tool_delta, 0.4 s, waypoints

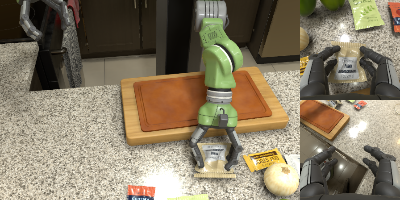R -282 473 772, 42 75 -50, -75 -2 -66, 70, tips 18 -43 147, 18 43 147, -18 43 147, -18 -43 147. L 152 650 448, -5 82 -57, -100 0 10, 47, tips 18 31 146, 18 -32 147, -18 -33 147, -18 34 147. Camera 676, -1 70 72, 100 1 0

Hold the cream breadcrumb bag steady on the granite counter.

R504496503500500492489t500508500i500491500m500491500r500508500 L506500493500507500499t500500500i500500500m500503499r500497499
